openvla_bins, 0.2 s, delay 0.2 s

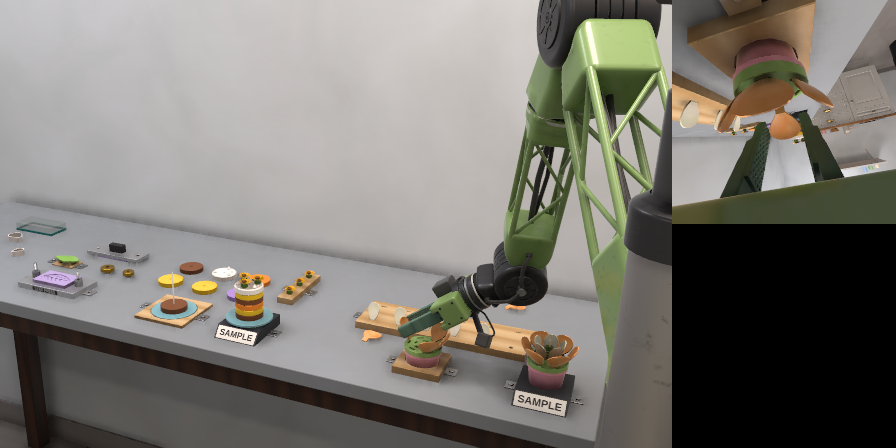R 127 188 1387, -75 45 49, -39 29 -87, 38. Base. Camera 695, 2 -95 -32

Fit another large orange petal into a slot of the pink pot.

128 130 129 128 128 128 94 128 128 128
